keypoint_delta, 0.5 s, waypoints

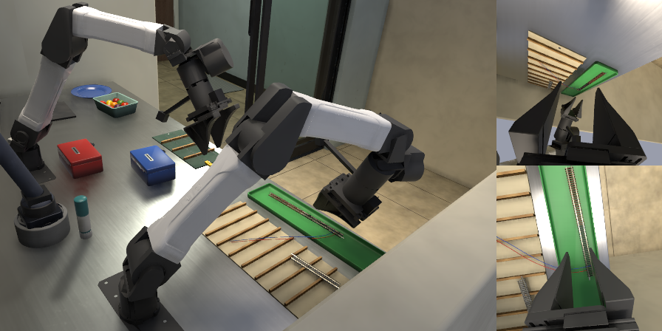R 201 498 744, -22 91 36, 72 -10 69, 31. L -59 441 863, 47 82 -33, 52 4 85, 52. Camera 574, 4 49 87, 100 -7 0

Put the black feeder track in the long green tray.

R495486496502500504496501497 L500500500500500500500500500
